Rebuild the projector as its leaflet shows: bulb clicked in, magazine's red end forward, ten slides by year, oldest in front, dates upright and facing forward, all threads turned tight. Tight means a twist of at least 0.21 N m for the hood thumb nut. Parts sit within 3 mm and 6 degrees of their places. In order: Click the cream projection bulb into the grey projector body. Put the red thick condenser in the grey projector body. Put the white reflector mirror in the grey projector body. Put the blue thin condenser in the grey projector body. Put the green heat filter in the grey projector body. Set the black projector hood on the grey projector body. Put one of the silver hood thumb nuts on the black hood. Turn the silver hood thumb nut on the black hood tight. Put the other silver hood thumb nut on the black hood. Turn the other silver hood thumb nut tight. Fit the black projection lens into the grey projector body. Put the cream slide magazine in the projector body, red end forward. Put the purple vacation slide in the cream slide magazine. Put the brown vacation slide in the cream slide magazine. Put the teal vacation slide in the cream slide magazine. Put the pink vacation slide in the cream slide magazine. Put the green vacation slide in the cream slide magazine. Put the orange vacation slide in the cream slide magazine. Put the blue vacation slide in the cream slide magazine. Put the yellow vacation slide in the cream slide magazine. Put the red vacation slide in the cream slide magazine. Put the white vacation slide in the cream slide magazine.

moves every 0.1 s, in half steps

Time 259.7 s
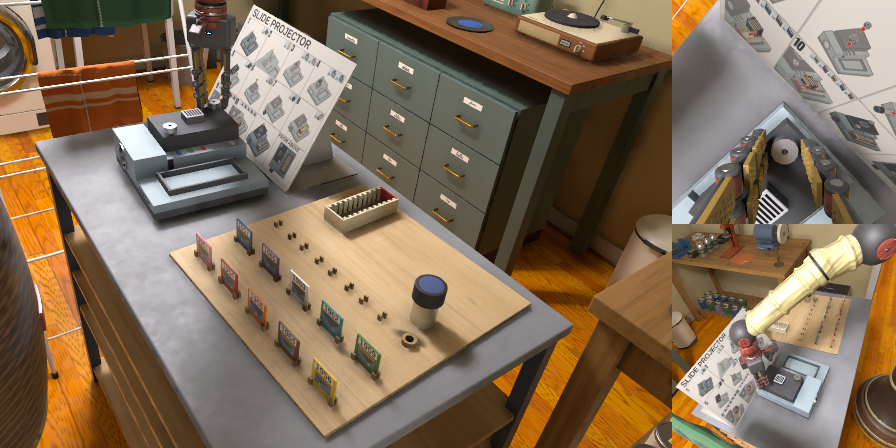C536 R441638548500600500600500499036e415519457

R499494497501376498500
R499494497501374498500
R497496496500374500500
R498496495500376500500
R500496496500376500500
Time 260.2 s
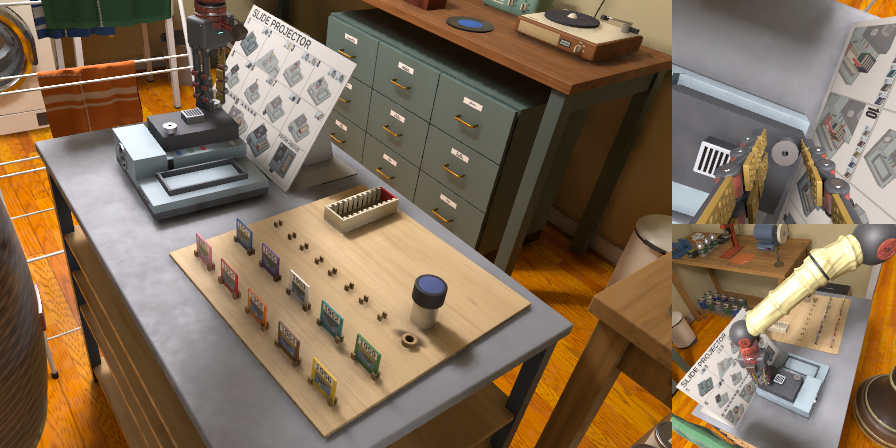C536 R441638548500600500545500589036e415519457

R500494496501376498500
R499496497501374498500
R497494496500374500500
R498496495498376499500
R500496496500384500478
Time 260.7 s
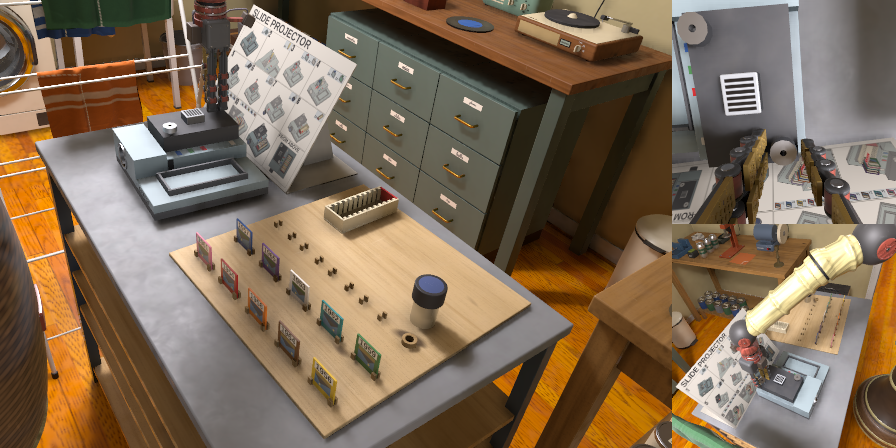C536 R441638548500600500439500579036e415519457

R499496497500424500500
hold
hold
hold
hold
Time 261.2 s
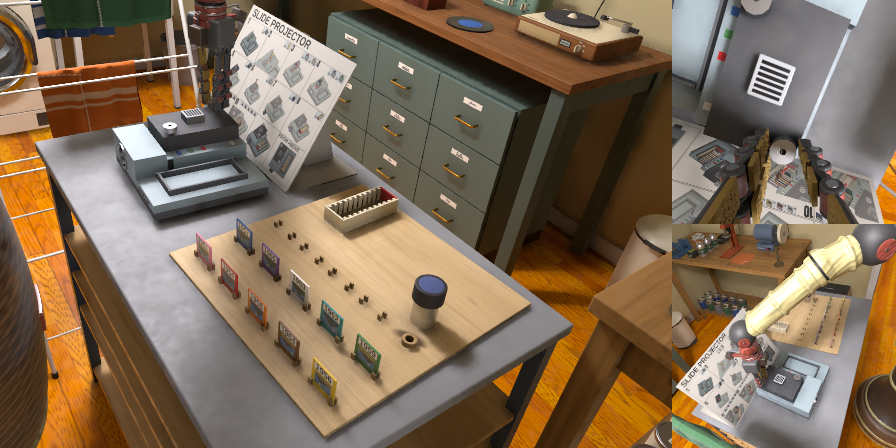C536 R441638548500600500416500555030e415520458

hold
hold
hold
hold
hold
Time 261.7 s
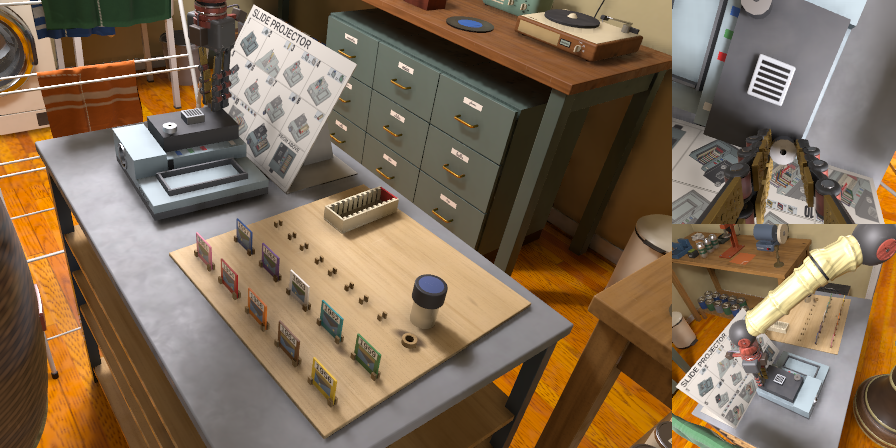C536 R441638548500600500417500555025e415520458

hold
R498496495502548501500
R498496495502598501500
R498496495500622500500
R498496495500624500500
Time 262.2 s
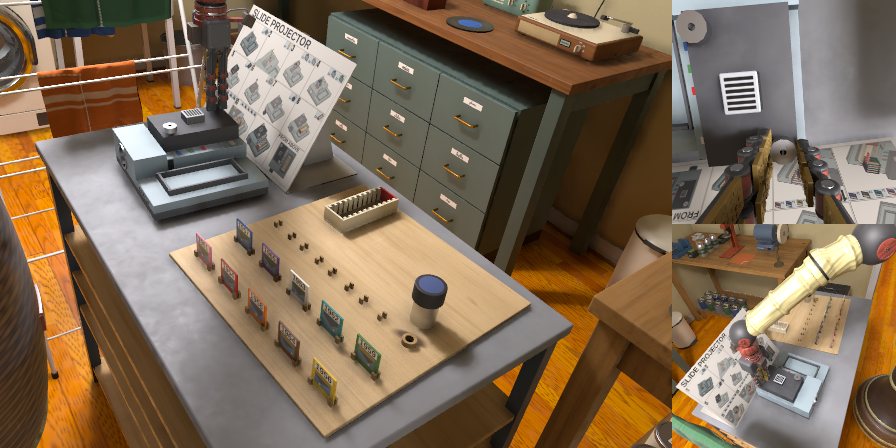C536 R441638548500600500458500591025e415519457

R498496495502626501500
R498496495502626501500
R498496495502626501500
R496496494502626501500
R496496494502624501500
